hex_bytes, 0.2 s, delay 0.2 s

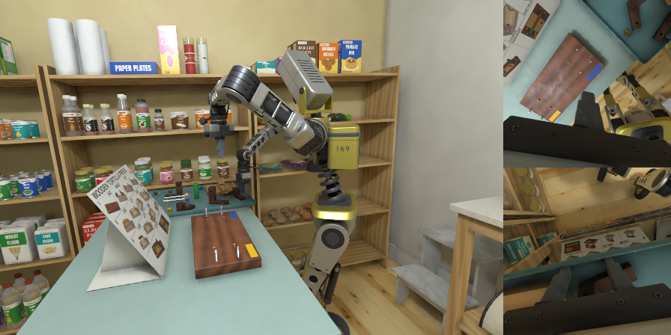R -54 418 1359, -1 100 0, 25 0 -97, 56. L -126 152 1004, 0 100 0, 74 0 67, 0. Base. Camera 439, -1 20 98, 100 4 0

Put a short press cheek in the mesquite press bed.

7E77FF66F8008008007DA800800800800800800FFF800800800
